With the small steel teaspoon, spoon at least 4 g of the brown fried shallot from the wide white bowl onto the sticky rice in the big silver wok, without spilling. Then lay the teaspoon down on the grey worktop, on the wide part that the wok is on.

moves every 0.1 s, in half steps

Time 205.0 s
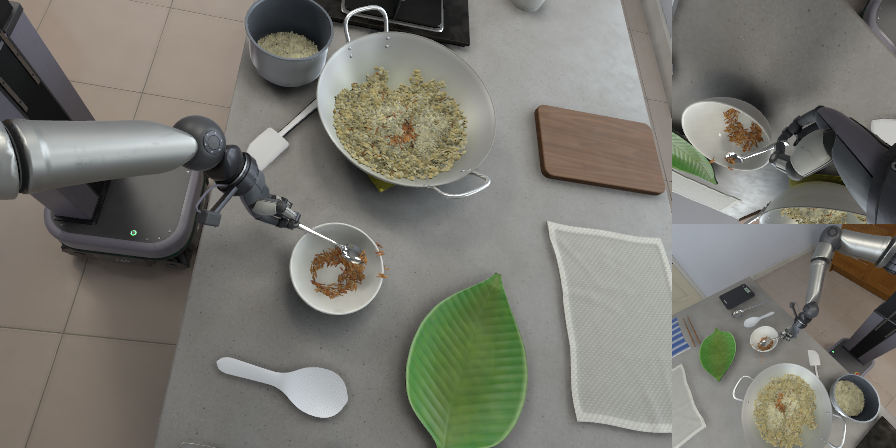C567 R509652308593521469483597515000t515533591i516543592m506537553r492537547e418580291

R492480497495504458500
R494478496491504464500
R496480497490502476500
R497488499
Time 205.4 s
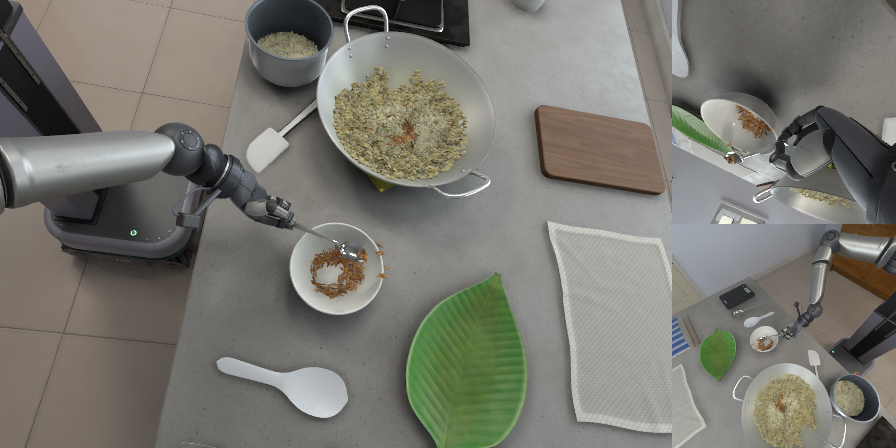C567 R508648307594498467506599513000t515533591i516543592m506537553r492537547e413585289

hold
hold
hold
hold
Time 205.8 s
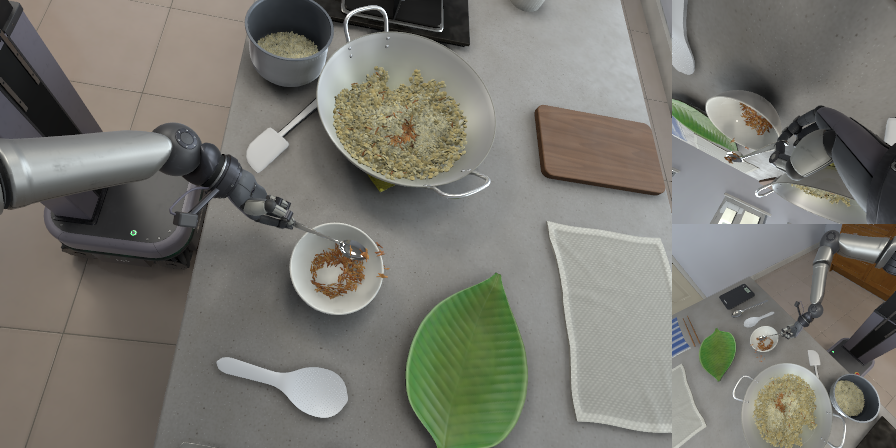C567 R508647306594496467509599512000t515533591i516543592m506537553r492537547e413586289

hold
hold
hold
hold
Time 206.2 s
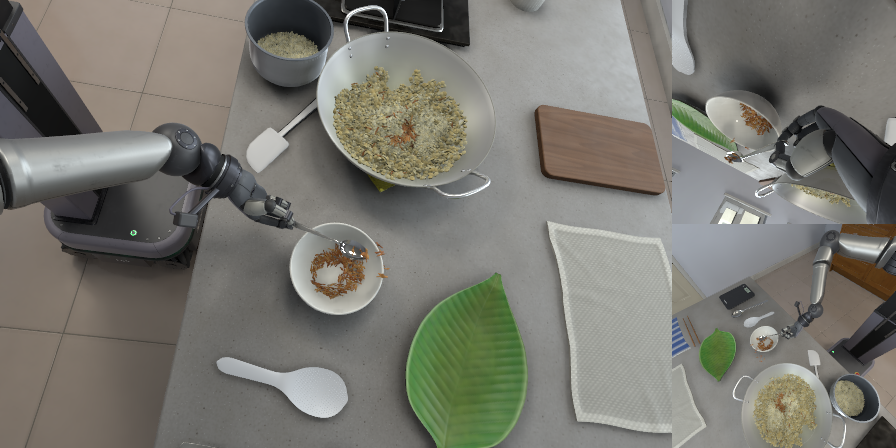C567 R508647306594496467509599512000t515533591i516543592m506537553r492537547e413586289

hold
hold
hold
hold
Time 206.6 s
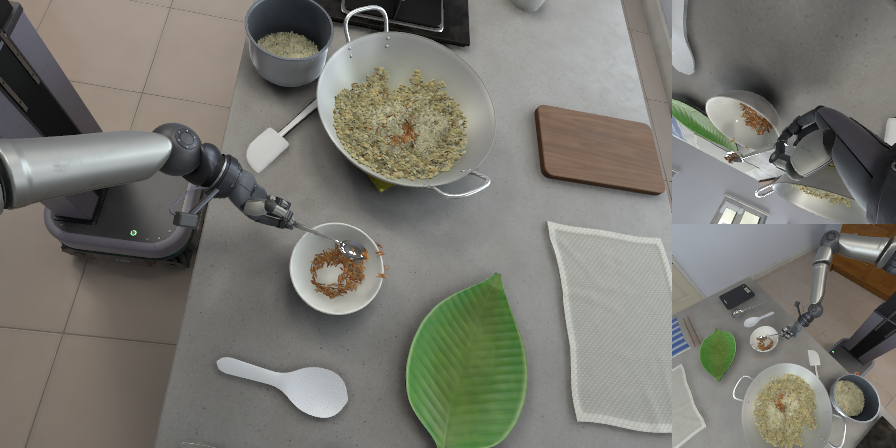C567 R508647306594496467509599512000t515533591i516543592m506537553r492537547e413586289

hold
hold
hold
Rt501515490
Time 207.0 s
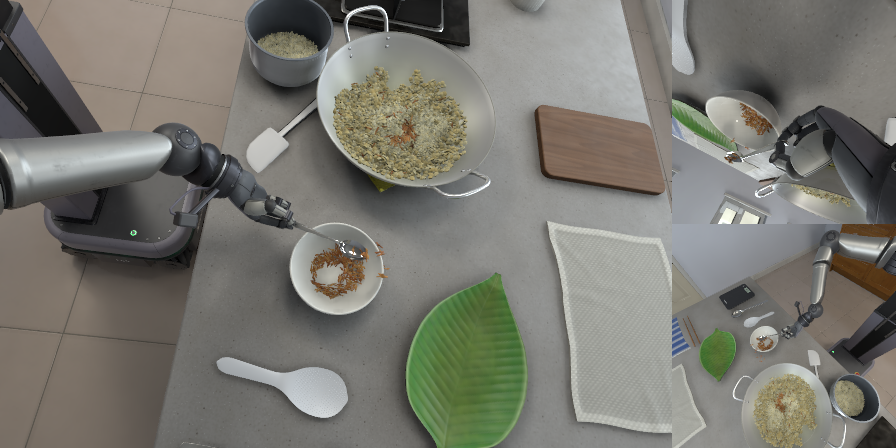C567 R508647306594496467508599512000t515533591i516543592m506537553r492537547e413586289

hold
hold
hold
hold
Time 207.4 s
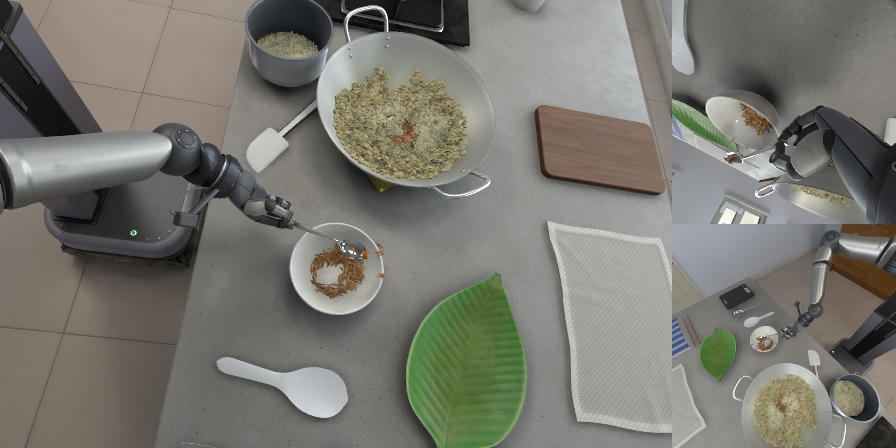C567 R508647306594496467508599512000t515533591i516543592m506537553r492537547e413586289

hold
hold
hold
hold
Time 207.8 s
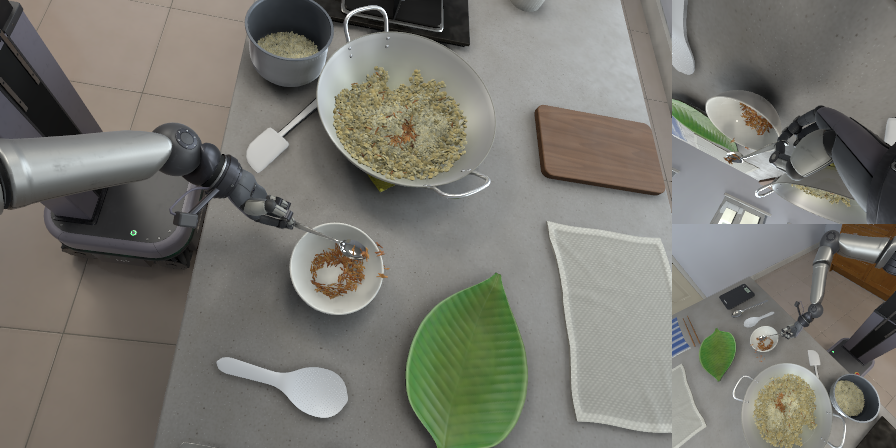C567 R508647306594496467508599512000t515533591i516543592m506537553r492537547e413586289

hold
hold
hold
hold
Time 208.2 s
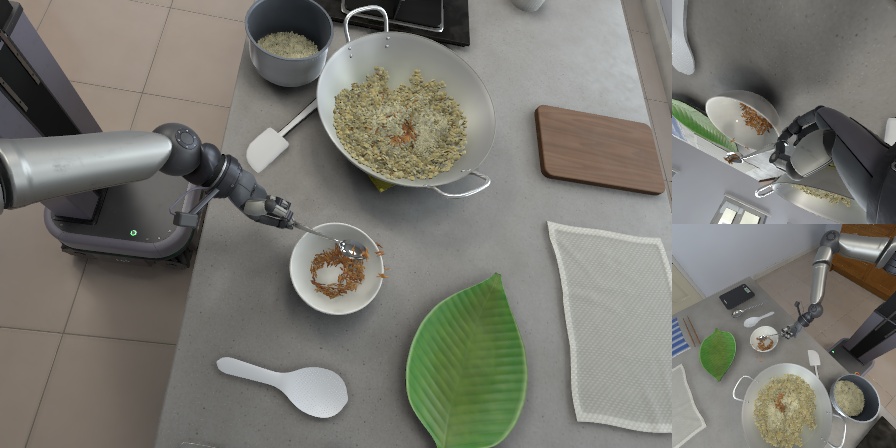C567 R508647306594496467508599512000t515533591i516543592m506537553r492537547e413586289

hold
hold
hold
hold
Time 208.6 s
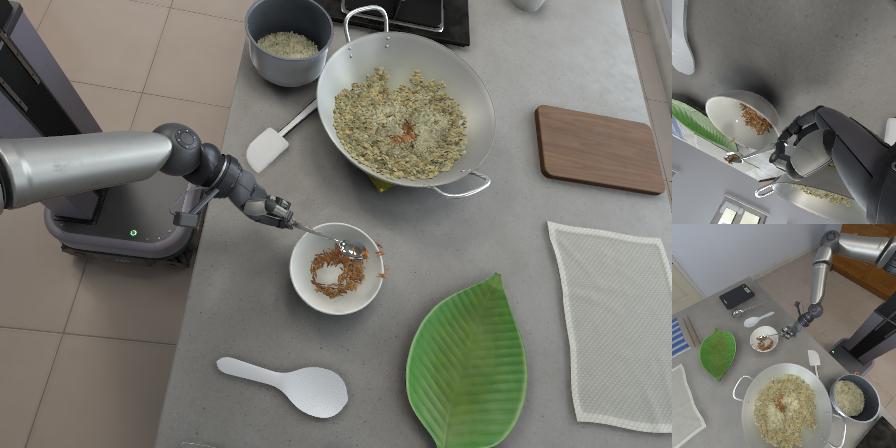C567 R508647306594496467508599512000t515533591i516543592m506537553r492537547e413586289

hold
hold
hold
hold
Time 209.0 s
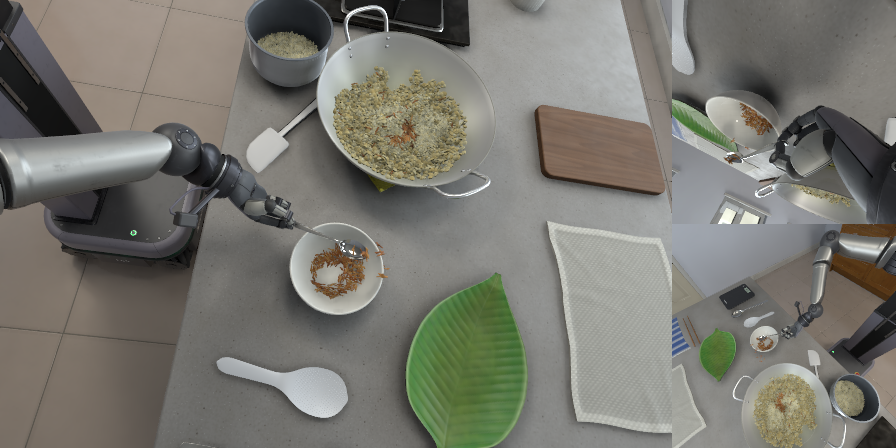C567 R508647306594496467508599512000t515533591i516543592m506537553r492537547e413586289

hold
hold
hold
hold
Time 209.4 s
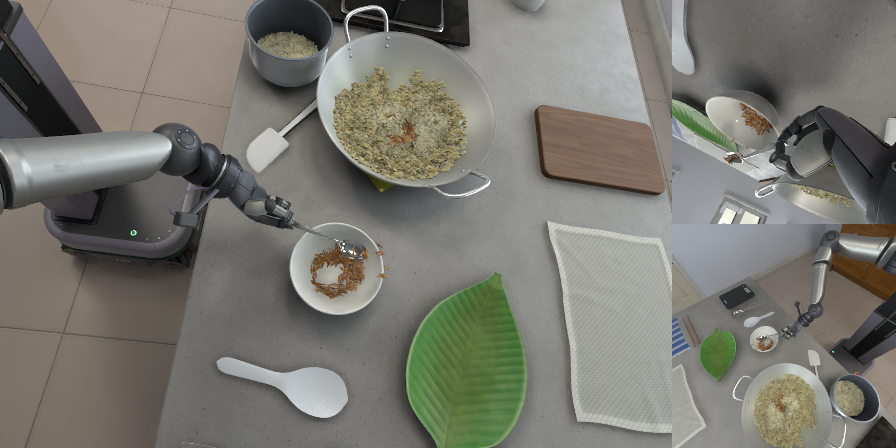C567 R508647306594496467508599512000t515533591i516543592m506537553r492537547e413586289

hold
hold
hold
R503490514499498498500
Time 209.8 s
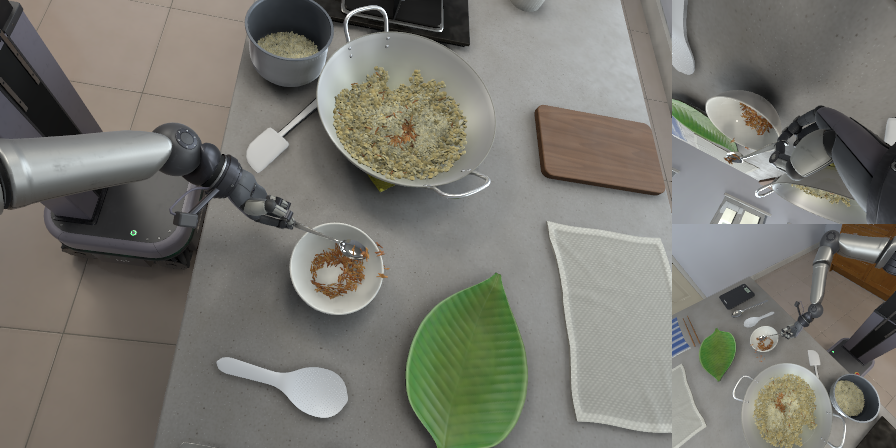C567 R508647306594496467508599512000t515533591i516543592m506537553r492537547e413586289

R508482530499496498500
R515472548500492496500
R519466562500490496500
R521462570500488496500
